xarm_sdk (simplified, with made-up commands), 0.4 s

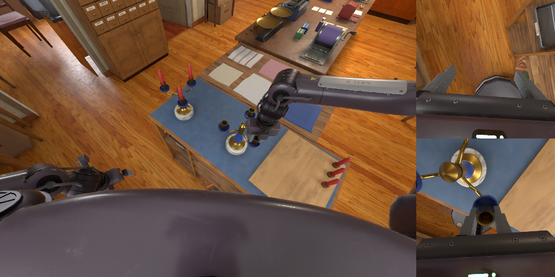R 442 -172 976, 0 -1 -100, -1 -100 1, 30. L 233 394 923, 25 18 -95, 57 -82 -1, 110. Base. Camera 119 7 1539, 48 4 -88, 8 -100 0
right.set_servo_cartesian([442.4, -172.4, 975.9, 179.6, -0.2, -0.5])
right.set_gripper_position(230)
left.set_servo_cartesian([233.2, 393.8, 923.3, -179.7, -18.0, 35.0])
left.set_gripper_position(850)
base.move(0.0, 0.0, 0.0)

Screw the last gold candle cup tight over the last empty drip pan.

right.set_servo_cartesian([442.4, -171.7, 975.5, 179.9, 0.1, -51.5])
right.set_gripper_position(175)
left.set_servo_cartesian([233.1, 393.8, 923.0, -179.7, -18.0, 35.0])
base.move(0.1, 0.0, 0.0)
